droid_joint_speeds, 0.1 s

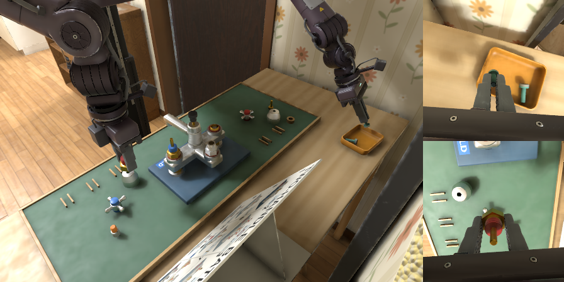R joints 100 36 -126 97 -59 4 -126, 480 -195 159, 0 0 -100, 99 11 0, 29. L joints 73 39 -125 43 -18 0 -52, 686 473 66, 55 17 -82, 29 -96 0, 6. Torso joints 836. Base. Camera 934 -297 580, -60 45 -66, 62 78 -4

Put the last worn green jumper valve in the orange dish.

[0.00, 0.00, 0.00, 0.00, 0.00, 0.00, 0.00, 0.99, -0.28, -0.23, 0.04, -0.45, 0.12, 0.15, 0.02, 1.00, 0.000, 0.000, 0.000, 0.00]
